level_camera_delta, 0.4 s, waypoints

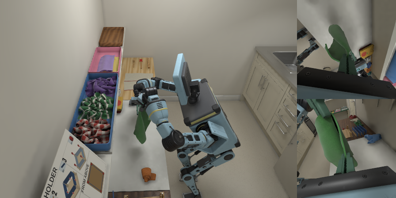R -54 1057 1168, 0 45 -89, -100 0 0, 3. L -25 956 1098, -23 91 34, -78 -38 49, 3. Base. Camera 1348, 1 62 78, 100 -2 0

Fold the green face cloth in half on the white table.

R500498514507503502501 L498506505492526512501 B500500500
